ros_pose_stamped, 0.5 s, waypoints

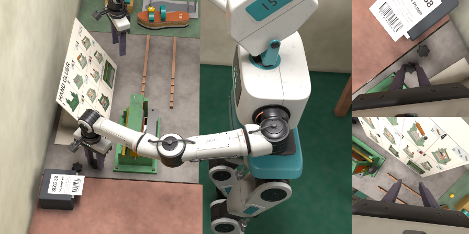R 560 -286 209, 0 0 -100, 44 -90 0, 60. L 620 135 24, -1 0 -100, 86 -51 -1, 34. Base. Camera 407 1136 1616, -4 -61 -79, -100 -1 5
right_pose: {position: {x: 0.5596, y: -0.2857, z: 0.2094}, orientation: {x: 0.974, y: 0.228, z: -0.001, w: 0.000}}
right_gripper: {position: 0.0604}
left_pose: {position: {x: 0.6196, y: 0.1349, z: 0.0240}, orientation: {x: -0.869, y: -0.495, z: 0.002, w: 0.003}}
left_gripper: {position: 0.0342}
base: {forward: 0.0000, left: 0.0000, turn_left: 0.000}

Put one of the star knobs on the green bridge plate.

right_pose: {position: {x: 0.5596, y: -0.2857, z: 0.2095}, orientation: {x: 0.974, y: 0.228, z: -0.001, w: 0.000}}
left_pose: {position: {x: 0.5917, y: 0.0899, z: 0.1161}, orientation: {x: -0.915, y: -0.403, z: 0.002, w: 0.000}}
left_gripper: {position: 0.0003}
base: {forward: 0.0000, left: 0.0001, turn_left: 0.000}
